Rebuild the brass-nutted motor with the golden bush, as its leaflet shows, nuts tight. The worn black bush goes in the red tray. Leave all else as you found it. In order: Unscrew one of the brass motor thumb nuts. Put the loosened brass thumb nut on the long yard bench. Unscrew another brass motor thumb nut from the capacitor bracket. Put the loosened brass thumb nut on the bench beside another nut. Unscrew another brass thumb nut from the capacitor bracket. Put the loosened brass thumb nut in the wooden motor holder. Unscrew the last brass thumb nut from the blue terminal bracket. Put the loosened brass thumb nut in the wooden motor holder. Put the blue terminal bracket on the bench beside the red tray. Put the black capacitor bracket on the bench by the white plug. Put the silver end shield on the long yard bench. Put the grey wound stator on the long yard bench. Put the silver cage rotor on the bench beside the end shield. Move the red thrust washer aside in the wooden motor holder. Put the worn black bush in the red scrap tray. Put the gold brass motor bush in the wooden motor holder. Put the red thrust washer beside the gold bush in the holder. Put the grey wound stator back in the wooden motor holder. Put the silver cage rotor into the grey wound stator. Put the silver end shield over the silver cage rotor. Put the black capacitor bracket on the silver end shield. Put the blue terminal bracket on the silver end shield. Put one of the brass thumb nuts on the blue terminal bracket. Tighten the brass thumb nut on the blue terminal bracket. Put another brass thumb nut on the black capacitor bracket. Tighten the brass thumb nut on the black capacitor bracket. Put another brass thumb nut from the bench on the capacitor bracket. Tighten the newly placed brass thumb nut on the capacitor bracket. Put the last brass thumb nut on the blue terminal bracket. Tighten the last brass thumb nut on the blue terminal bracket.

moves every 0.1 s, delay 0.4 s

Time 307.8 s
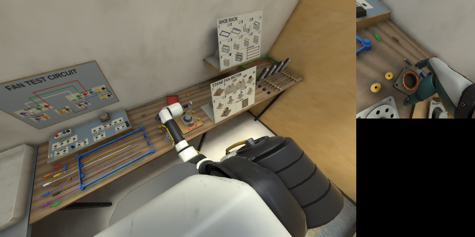C555 R482677370500600500451500587096t515490623i524604625m506604625r490540566l479539560e523634276 E471555

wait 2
R499499499t500516501i500487501m500488500
R499496499
R499491499t500514501i500489500m500488500
R500487499t500512500i500492499m500488500
R501481500t500512500i500490500m500488500
R503478500t500506500i500489500m500488500
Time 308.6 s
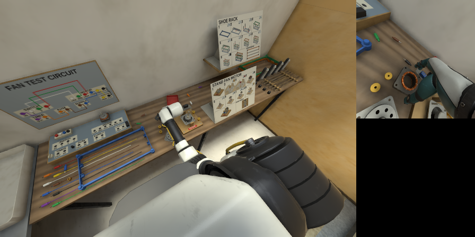C555 R482677370500600500451500587084t515498624i524596626m506598625r490540566l479539560e523634276 E471555

R510477500500499499500t500504500i500495500m500495500
R518481500t500502500i500496500m500496500
R525489501t500511498i500495499m500495498r500500499l500500499
R529496502t500501500i500498500m500499500r500500501l501500500
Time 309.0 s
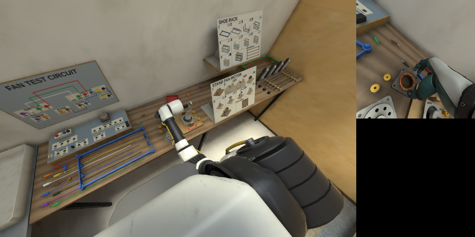C555 R482670370500600500451500587055t515514625i524584626m506583625r490540566l479539560e522634276 E471555

R532500503r500500501
R532502502
R531502502
R531502502
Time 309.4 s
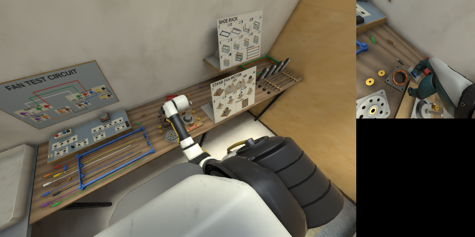C555 R492664371500600500450500587040t515521624i524576625m506576624r490540565l479539559e531635278 E471555

R531502502
R531504501
R529509502
R525515501
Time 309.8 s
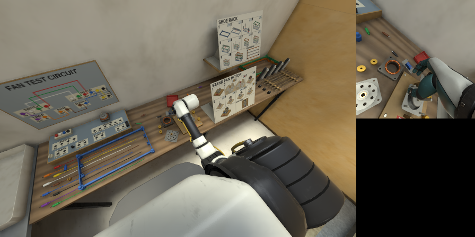C555 R503664372500600500450500587046t515517625i524577626m506578625r490540566l479539560e541635279 E471555

R518520501
R510521500
R504520500
R500516500
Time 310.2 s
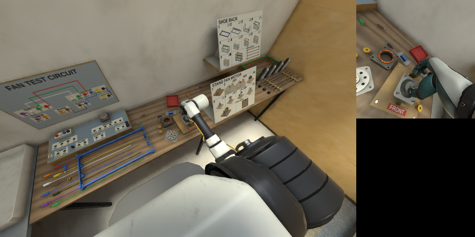C555 R515667373500600500450500587046t515516625i524577626m506578625r490540566l479539560e556633280 E471555

R499512500
R499509500
R499508499
R499506499
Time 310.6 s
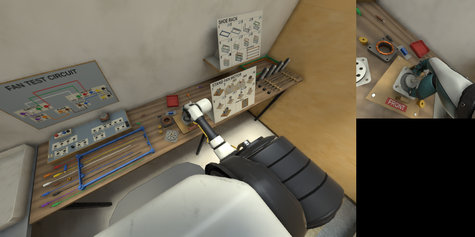C555 R519674373500600500450501587046t515516625i524577626m506578625r490540566l479539560e561632279 E471555

hold
hold
hold
hold
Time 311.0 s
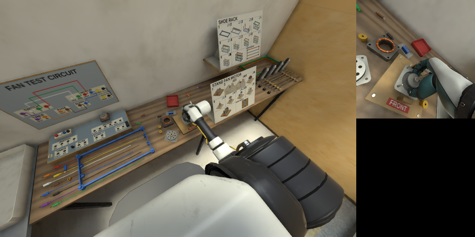C555 R519678373500600500450500587046t515516625i524577626m506578625r490540566l479539560e560633278 E471555

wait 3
Rt500512500i500488500m500488500
hold
Rt500505500i500494500m500495500
Rt501507498i499499499m500499498r500500499l500500499
Rt501515496i499496498m500497497r500500497l500500497
Rt502519495i499493498m500494497
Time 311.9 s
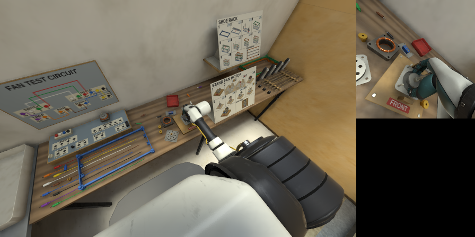C555 R519678373500600500450500587042t515518625i524575626m506575626r490540566l479539560e559633278 E471555

R499498500t501517496i499492498m500493498r500500497
R499493500t501517496i499490498m500490498r500500497l501500497
R499487500
R499483500r500500497
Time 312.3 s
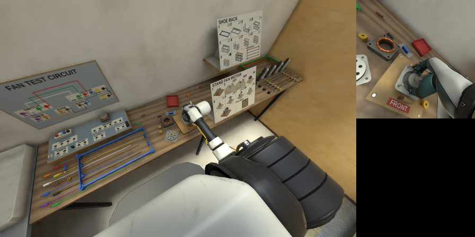C555 R519678373501600500450500587036t515521625i524572626m506573625r490540565l479539559e559633278 E471555

R496478496500497500500r500500497l500500498
R491473491500492501500
R485478484500487501500
R480491479500483500500r499501498l500501498
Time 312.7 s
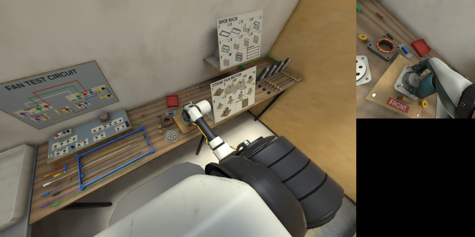C555 R519676373501600500450500587035t515522624i524572626m506573626r491540561l480539555e560632278 E471555

R477503476500481500500
R475507475500480500500
R476509474499479500500
R475509474499479500500r500502499l500501499
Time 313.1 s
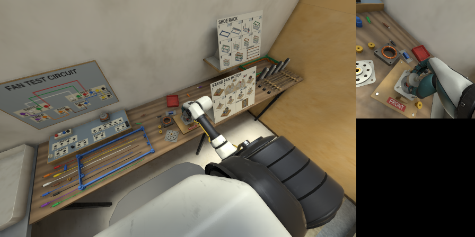C555 R516667370500600500442500582035t515522624i524572626m507573626r491539559l479539553e563631279 E471555

R476509475500480500500
R476509475500480501500
R476509475500479501500
R476509475499480500500
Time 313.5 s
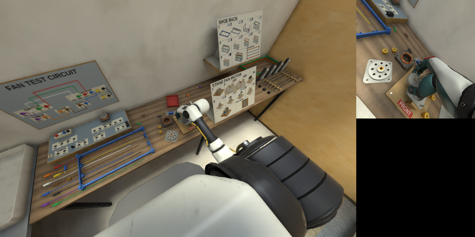C555 R506669359501600500420501560035t515522624i524572626m507573626r490540557l479540552e557634274 E471555

R478508478500482500500
R483506482500486500500
R489504488500491500500
hold
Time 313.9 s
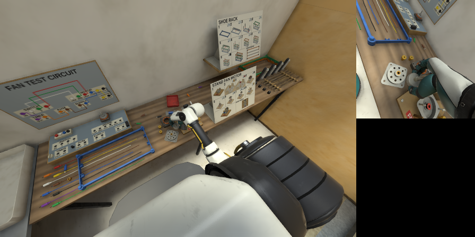C555 R497673349500600500406500535035t515522624i524572626m507573626r490542556l478541551e549636271 E471555

hold
hold
hold
hold
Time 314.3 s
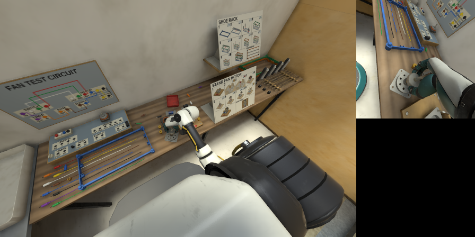C555 R491675343500600500402500520035t515522624i524572626m507573626r490542556l478541551e545637269 E471555

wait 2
R499503499
R499506499
R499508499
R499507499
hold
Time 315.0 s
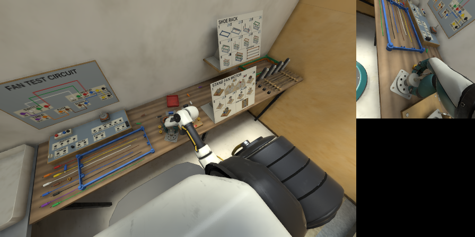C555 R491675343500600500402500519035t515522624i524572626m507573626r490542556l478541551e545637269 E471555

hold
R500501500
hold
Rt502517496m499490497r500501499l500501500
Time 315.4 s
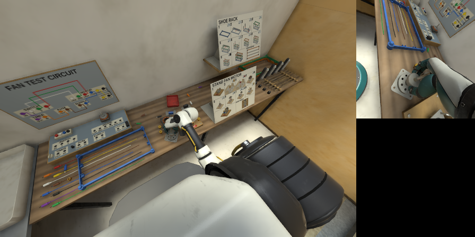C555 R491678343500600500402500519035t515522624i524572626m507573626r490542556l478541551e544637268 E471555

hold
hold
R499503499
R499506499
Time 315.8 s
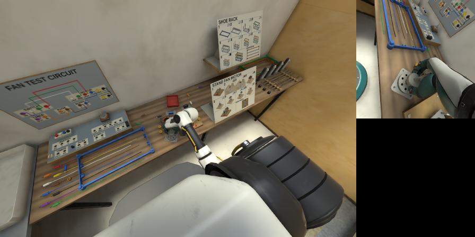C555 R491678343500600500402500519035t515522624i524572626m507573626r490542556l478541551e545637268 E471555

R499507499
R499506500
R499504500
hold
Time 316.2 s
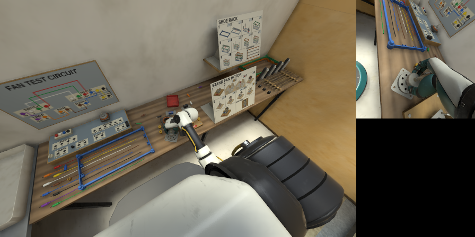C555 R491679343500600500402500519035t516522624i524572626m506572626r490543556l478542551e544637268 E471555

hold
R500501499t500513498i499492499m500493498
Rt500504499i500497499m500498499
Rt500499500i500501500m500501500
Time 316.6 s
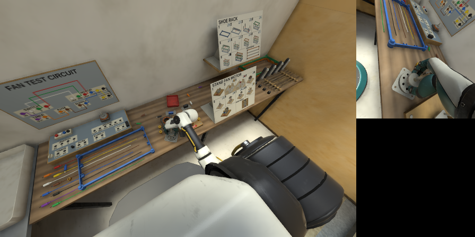C555 R491681343500600500402500519035t516522624i524572626m506572626r490543556l478542551e544637268 E471555

Rt500497500i500504500m500503500
Rt500496500i500505500m500505500
Rt500495500i500505500m500505500r500498504l500498503
Rt500497500i500502500m500502500r500499503l500499504
Rr500498507l501498506
R499500500i499499500r500499504l501499503
